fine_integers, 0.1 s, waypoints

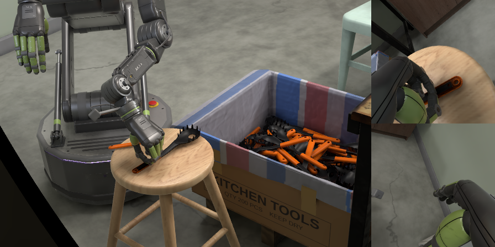R 543 -59 770, 0 -1 -100, 100 0 0, 96, tips 15 -12 123, 21 106 124, 4 106 125, -13 107 122, -28 104 102. L 602 172 451, 2 0 -100, -71 -70 -2, 0, tips 18 -40 105, 20 -49 106, 7 -44 68, -10 -40 60, -21 -40 55. Camera 1905 240 1379, -85 3 -53, 8 99 -7
54284,-5902,76979,22200,22194,-74,9600,1495,-1204,12306,2111,10564,12424,395,10632,12533,-1254,10667,12163,-2815,10435,10223,60155,17212,45130,-28877,12048,-334,0,1797,-4015,10471,1986,-4917,10570,671,-4380,6820,-973,-4020,6045,-2116,-3974,5468

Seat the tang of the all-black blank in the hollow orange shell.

54422,-5870,76911,22221,22209,-20,9600,1492,-1200,12307,2112,10562,12425,393,10631,12533,-1256,10666,12164,-2816,10434,10224,59783,17443,44530,-28982,12060,12,30,2222,-6325,8538,2550,-2796,8755,674,-4385,6325,-970,-4117,5661,-2131,-4098,5137
